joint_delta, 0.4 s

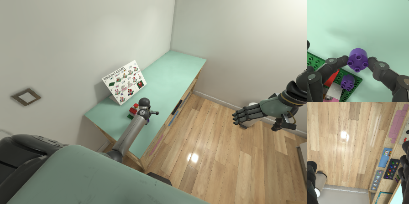R joints -39 134 40 112 -70 27 55, 491 -318 399, 0 0 -100, 0 100 0, 126, tips 0 -75 145, 23 74 147, 0 74 147, -23 74 147. L joints 9 2 -9 94 25 -98 -5, 527 224 65, 9 0 -100, -98 -19 -9, 25, tips 0 22 144, 23 -78 145, 0 -20 146, -23 -79 145. Torso joints 856. Base. Head 20 49. Camera 128 25 800, 62 22 -75, 34 -94 0

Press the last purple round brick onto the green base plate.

R502498500502499500501500i500500500m500500500r500500500 L663482575251518550558485t500476490i500500500m500537481r500500500 B500500500
